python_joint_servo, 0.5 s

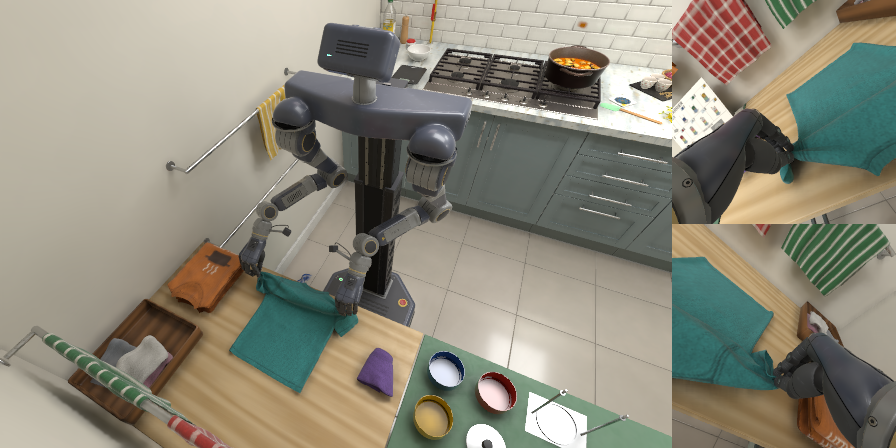R joints 10 -27 17 112 37 -42 -39, 357 -291 854, 22 0 -98, 98 0 22, 0, tips 15 39 125, 23 49 125, 4 48 125, -13 47 122, -28 49 109. L joints -6 -24 -27 109 -44 -47 46, 360 61 854, 23 -1 -97, -97 0 -23, 0, tips 15 -39 125, 21 -52 126, 4 -51 125, -13 -47 122, -28 -49 109. Torso joints 672. Base. Camera 829 331 1899, -58 -33 -75, -44 90 -6
right.servo_j([0.171, -0.480, 0.298, 1.952, 0.646, -0.740, -0.688])
right.gripper.move(0.000)
right.move_thumb(0.015, 0.039, 0.125)
right.move_index(0.023, 0.049, 0.125)
right.move_middle(0.004, 0.048, 0.125)
right.move_ring(-0.013, 0.047, 0.122)
right.move_little(-0.028, 0.049, 0.109)
left.servo_j([-0.109, -0.415, -0.474, 1.897, -0.765, -0.818, 0.804])
left.gripper.move(0.000)
left.move_thumb(0.015, -0.039, 0.125)
left.move_index(0.021, -0.052, 0.126)
left.move_middle(0.004, -0.051, 0.125)
left.move_ring(-0.013, -0.047, 0.122)
left.move_little(-0.028, -0.049, 0.109)
torso.move(0.672)
base.move(0.000, 0.000, 0.000)

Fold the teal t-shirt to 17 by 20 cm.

right.servo_j([0.164, -0.517, 0.310, 1.937, 0.684, -0.708, -0.727])
right.move_thumb(0.019, 0.069, 0.111)
right.move_index(0.019, 0.031, 0.117)
right.move_middle(0.005, 0.040, 0.121)
right.move_ring(-0.013, 0.048, 0.122)
right.move_little(-0.028, 0.050, 0.109)
left.servo_j([-0.110, -0.451, -0.473, 1.881, -0.797, -0.790, 0.836])
left.move_thumb(0.019, -0.070, 0.110)
left.move_index(0.019, -0.034, 0.118)
left.move_middle(0.005, -0.043, 0.122)
left.move_little(-0.028, -0.050, 0.109)
